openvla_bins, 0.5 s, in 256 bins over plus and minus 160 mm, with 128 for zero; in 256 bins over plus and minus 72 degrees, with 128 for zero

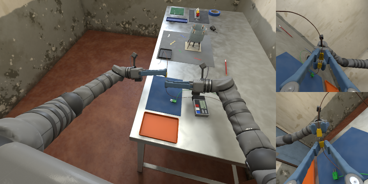R 151 -40 727, -94 -7 33, 33 -22 92, 14. L 129 -98 720, 96 2 -29, -29 23 -93, 14. Camera 1423, 0 -65 -76

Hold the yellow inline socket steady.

128 128 128 128 128 128 0 128 129 128 128 128 128 0
